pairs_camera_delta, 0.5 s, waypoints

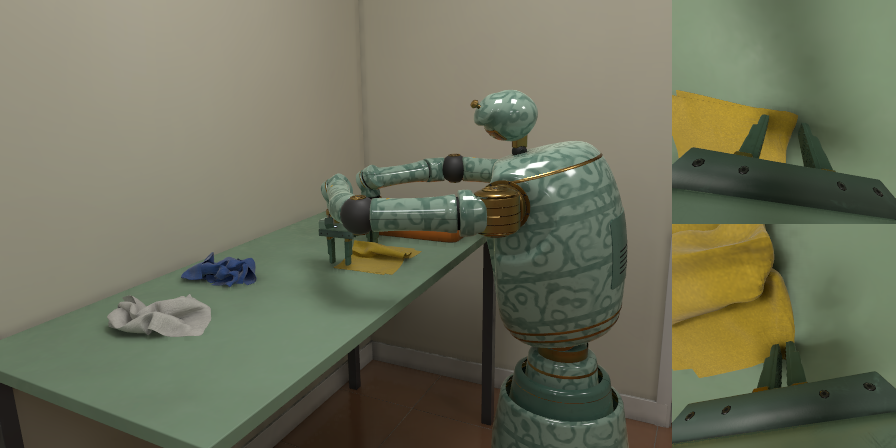R 120 60 1941, 5 97 25, -88 -7 47, 8. L 13 105 1746, 5 97 24, -86 -8 50, 42. Base. Camera 548, -5 -97 -24

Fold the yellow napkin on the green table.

R: position x=+0 y=+3 z=+1 rotation rx=+0.2 ry=+0.4 rz=+0.1 grip=-2 | L: position x=+1 y=+11 z=+2 rotation rx=-0.1 ry=-0.2 rz=-0.1 | base forward=+0 left=+0 turn_left=+0.0
